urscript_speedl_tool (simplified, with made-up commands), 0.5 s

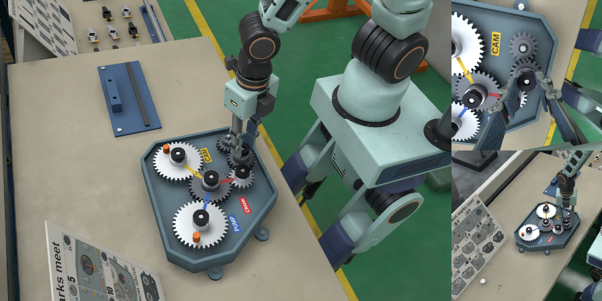R 90 727 653, 0 100 0, 71 -1 70, 31. Base. Camera 828, 5 75 65, 100 -7 0

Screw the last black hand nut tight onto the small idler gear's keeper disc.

speedl(in_tool([0.000, 0.000, 0.000, 0.00, 0.00, 0.00]), a=5)
rq_move(221)
set_base([0.000, 0.000, 0.000])
